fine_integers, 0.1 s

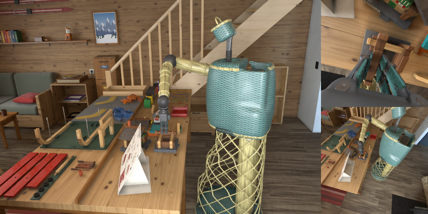R 438 279 154, 1 -1 -100, 32 -95 1, 21. Base. Camera -395 1870 951, 45 -83 -32, -89 -46 -4
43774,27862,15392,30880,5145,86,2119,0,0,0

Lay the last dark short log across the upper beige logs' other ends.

42849,28781,13559,30921,5305,78,1326,5,0,5
